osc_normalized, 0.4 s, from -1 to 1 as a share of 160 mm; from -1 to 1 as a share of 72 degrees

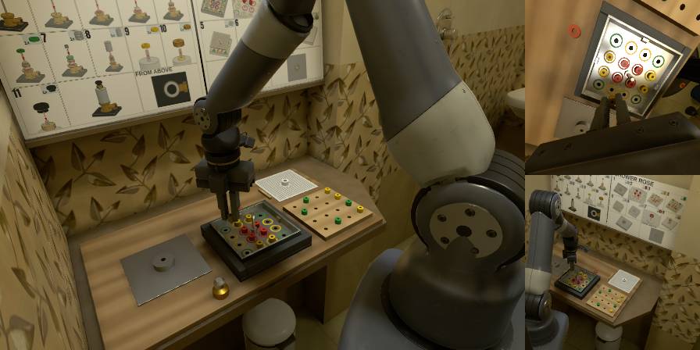R 469 -59 98, -1 0 -100, -97 -25 1, 13. Base. Camera 109 390 492, 46 -75 -47, -87 -50 -5

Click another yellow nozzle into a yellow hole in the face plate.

[0.008, 0.006, -0.088, 0.003, 0.001, -0.009, 1.00, 0.000, 0.000, 0.000]
